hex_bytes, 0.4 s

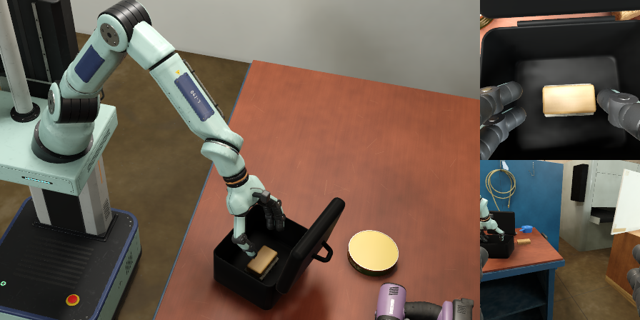R -779 1113 1178, 79 7 -61, -62 0 -79, 152, tips 0 -92 177, 15 90 178, -15 90 178. L 101 1389 1067, 39 88 -26, -56 0 -83, 81, tips 0 53 177, 15 -51 178, -15 -51 178. Camera 1505, 2 72 69, 100 -3 0

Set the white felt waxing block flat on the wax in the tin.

80080080080080080000080080080080080080080080080075B82E9C780080080058280083A8018007BB8018007BB801
